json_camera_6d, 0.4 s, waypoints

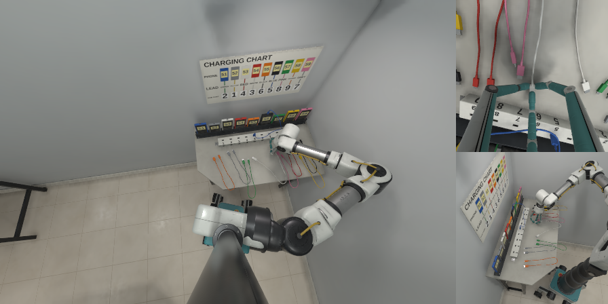R 298 -17 1136, -5 27 96, -100 -4 -4, 11, tips 0 -11 199, 10 7 199, -11 6 198. Base. Camera 1080, -1 -36 -93
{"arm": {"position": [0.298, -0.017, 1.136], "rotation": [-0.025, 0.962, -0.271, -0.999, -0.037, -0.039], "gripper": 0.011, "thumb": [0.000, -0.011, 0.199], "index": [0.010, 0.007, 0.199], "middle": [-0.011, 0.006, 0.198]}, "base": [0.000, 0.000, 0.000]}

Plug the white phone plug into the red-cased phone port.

{"arm": {"position": [0.298, -0.023, 1.122], "rotation": [-0.027, 0.962, -0.273, -0.999, -0.038, -0.037], "gripper": 0.000, "thumb": [0.000, -0.004, 0.196], "index": [0.000, -0.002, 0.195], "middle": [-0.003, 0.002, 0.196]}, "base": [0.000, 0.000, 0.000]}
